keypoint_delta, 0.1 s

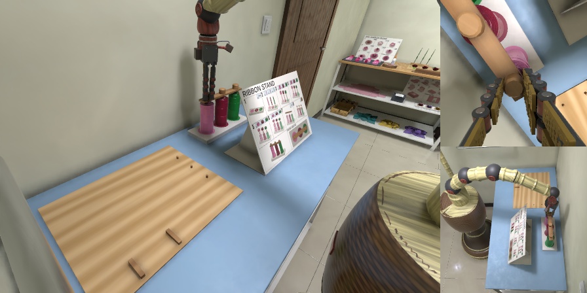R -38 287 810, 0 100 0, 32 0 -95, 27. Base. Camera 1262, 3 55 83, 100 -5 0

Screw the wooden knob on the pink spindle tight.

R499499499524500493477500509 B500500500
